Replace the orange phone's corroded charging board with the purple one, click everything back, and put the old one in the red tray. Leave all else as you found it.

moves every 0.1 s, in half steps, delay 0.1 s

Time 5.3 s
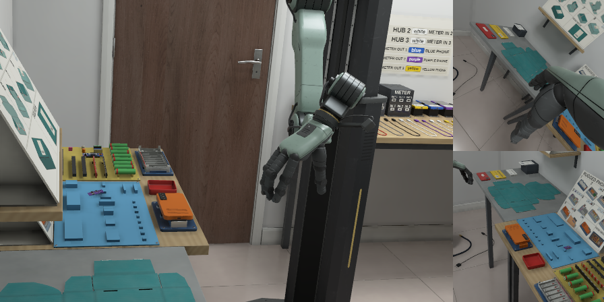C517 R554626603500600500415500447115t519487648i527625649m505626650r484626645e569613696

hold
R500494500
R500480500e500482500
R500464500e500464500
R500454500e501456498
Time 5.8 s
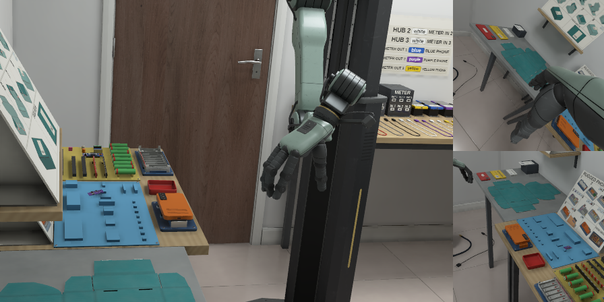C517 R554622603500600500415500447115t519487648i527625649m505626650r484626645e569609696

R501452503e499458497
R500454500e501458498
R500460500e500458500
R500470500e500460504
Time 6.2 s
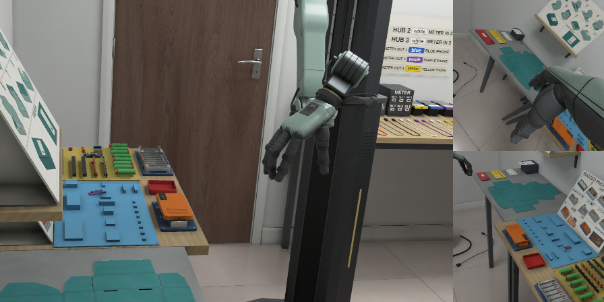C517 R554612603500600500415500447115t519487648i527625649m505626650r484626645e569600696

R500484500e499474506
hold
hold
hold
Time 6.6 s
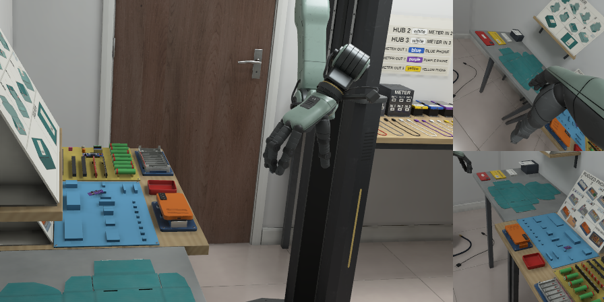C517 R554610603500600500415500447115t519487648i527625649m505626650r484626645e569597696

hold
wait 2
Ri501500500m501500500r500482501
Ri503500500m502500500r500449490
Rm502500500r502428457
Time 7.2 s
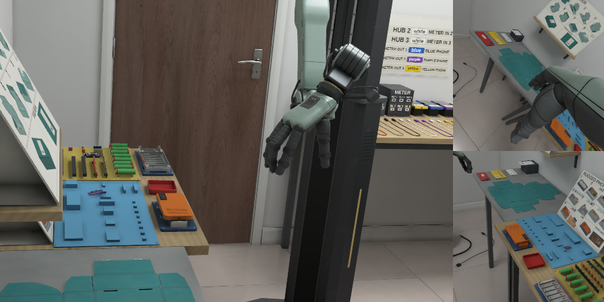C517 R554610603500600500415500447115t519487648i528625649m506626650r484613646e569597696

Rm502500500r503446438
Rr502478449
hold
hold
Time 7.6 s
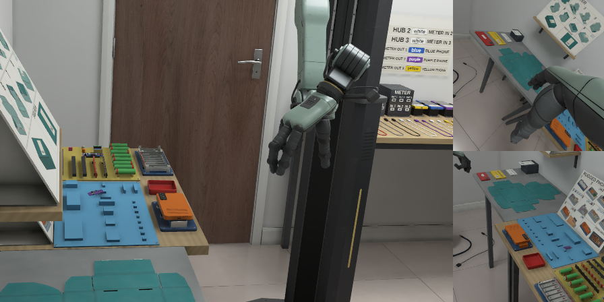C517 R554610603500600500415500447115t519487647i530625649m508626650r486548581e569597696

R479510509500502500500t500501500i500496501m500499500
R455522518t500504501i500493501m500496500
R431532528500504500500t500507501i500491500m500492500
R416540535501506503500t500509501i501490500m500490500
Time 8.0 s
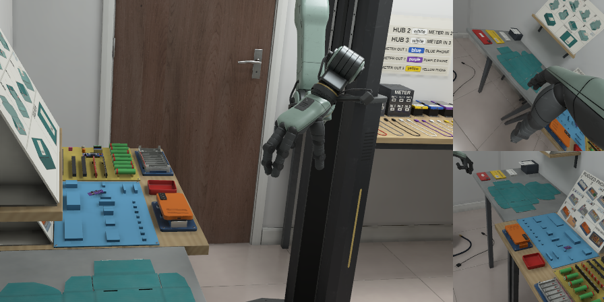C517 R548613606500600500415500448112t520490648i530619650m508623650r486548580e566599701

R410544536501506503500t500511500i501495500m500489500
R410544536501506503500t500510500i500496500m500495500
R412544542501508503500t500504500i500496500m500495500
R413544547501508503500t500501500i500499500m500499500
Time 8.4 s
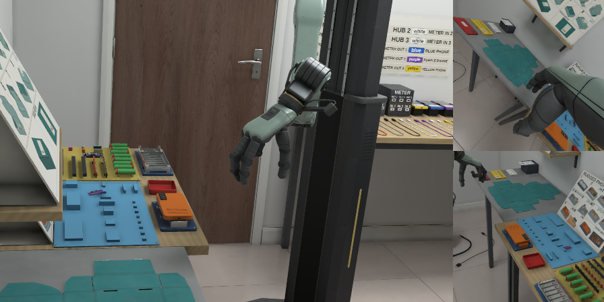C517 R528623614499600501412500452090t520503649i531611650m508612650r486548580e561602710

R417544554499508502500t500507500i500497500m500495500r500501498
R421544558499508502500t500501500i500499500m500499500r501500500
R425544563499508502500t500505500i500497500m500497500r501500500
R427542567501508503500t500498500i500501500m501500500r500500501
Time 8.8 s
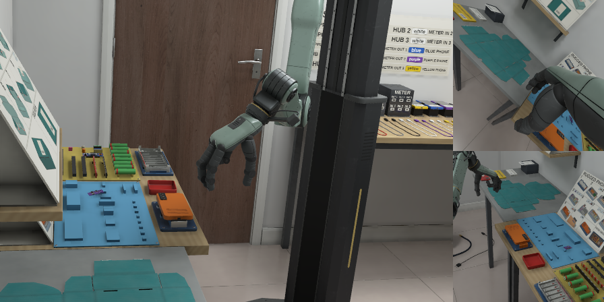C517 R510633626499600501410500457083t520506649i531608650m508609650r487548579e559604721

R432544572501508503500i500501500m500499500
R435546574499510502500i500501500m500501500
R440548577499510502500
R448550579499510502500
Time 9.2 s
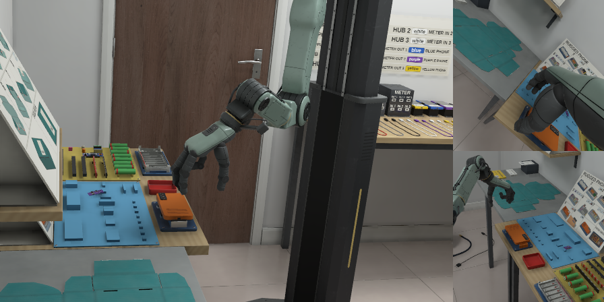C517 R495643641499600501407499463085t520505649i531608650m508608650r486548580e560606731

R454552582499510502500
R459552585499510502500
R462552582499510502500
R466550575499510502500
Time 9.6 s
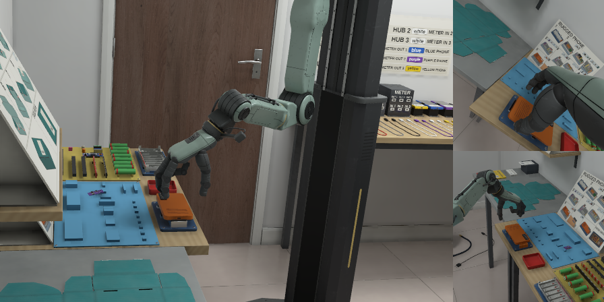C517 R484654659499600500405499470085t520505649i531608650m508609650r486548580e566606741

R474538554499508502500
R483526534
R493514517501502503500
hold
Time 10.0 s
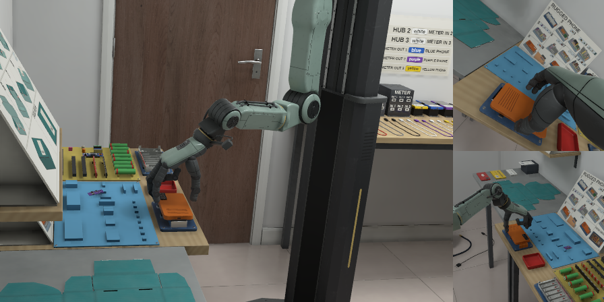C517 R479662670499600499403499474085t520505649i531608650m508609650r486548580e569606743

hold
hold
R500512500
R502524501
